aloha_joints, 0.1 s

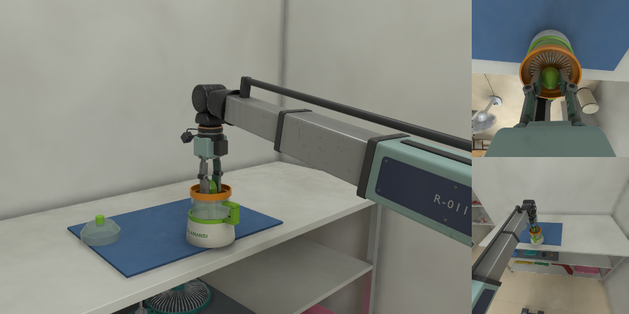R joints 5 99 182 161 0 -99 -11, 840 -76 147, 0 0 -100, 10 -99 0, 31. Torso joints 562. Base. Camera 61 571 446, 71 -67 -21, -68 -73 1
[0.096, 1.724, 0.182, 0.161, 0.002, -1.727, -0.197, 0.32, 0.562, 0.000, 0.000, 0.000]

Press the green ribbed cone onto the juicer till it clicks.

[0.096, 1.726, 0.183, 0.162, 0.002, -1.730, -0.193, 0.47, 0.562, 0.000, 0.000, 0.000]
